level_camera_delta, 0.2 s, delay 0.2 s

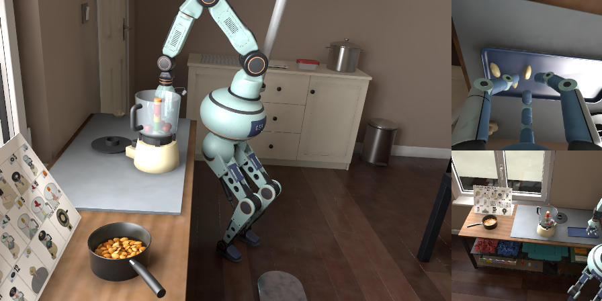R -237 626 1840, -1 100 -1, -33 -1 -94, 31, tips 0 -24 147, 20 12 147, -20 12 147. Base. Camera 694, 3 39 92, 100 -9 0

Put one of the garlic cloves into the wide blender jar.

R501510497500473500501t500500500i500500500m500500500 B500500500
